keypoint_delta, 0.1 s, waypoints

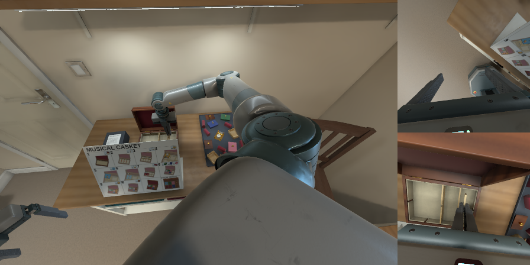R -192 684 524, 1 100 0, 100 -1 10, 4. L -549 580 7, 0 100 0, 64 0 76, 128. Base. Head -50 52. Camera 769, 0 79 61, 100 0 0

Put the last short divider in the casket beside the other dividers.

R394501499504500501495500500 L500500500501499500501500500 B500500500 E501500
